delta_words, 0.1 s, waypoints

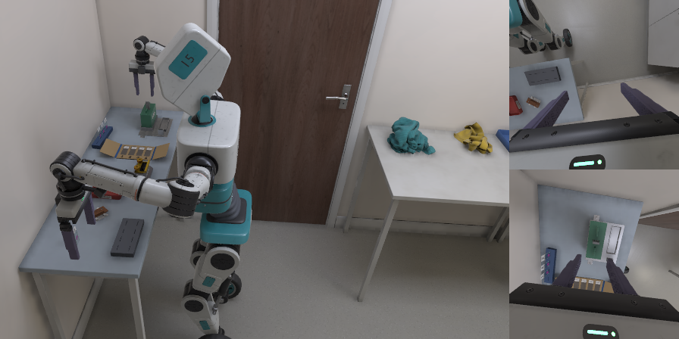R -480 1053 1994, -1 100 -1, 100 1 -1, 62. L -429 949 886, 0 100 0, -3 0 -100, 128. Base. Camera 1262, 4 60 80, 100 -7 0

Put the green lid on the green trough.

R up 12 tipaway 0 open 4 L right 0 B500500500
